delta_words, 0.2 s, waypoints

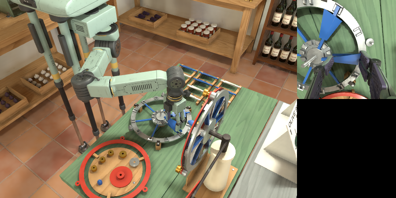R 73 828 718, 0 100 0, 62 -1 -78, 61. Base. Camera 907, -3 69 72, 100 5 0

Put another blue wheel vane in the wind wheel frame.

R down 12 tipaway 0 close 8
